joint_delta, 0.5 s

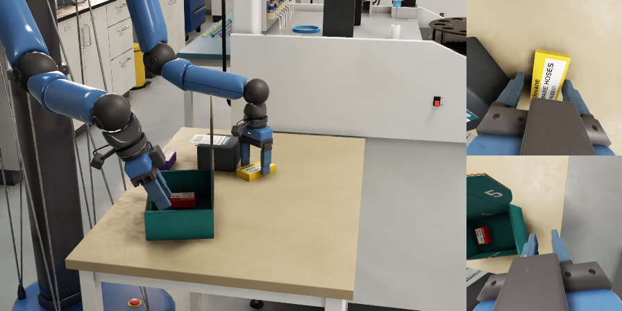R joints 3 33 60 23 -84 -50, 665 -157 159, 17 39 -91, 74 -66 -14, 29. L joints 19 8 77 0 -86 68, 458 344 26, 0 0 -100, 100 -6 0, 74. Torso joints 803. Base. Camera 1661 -925 746, -66 65 -37, 70 71 -1

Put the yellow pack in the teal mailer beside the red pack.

L500501497500502500489 B500500500
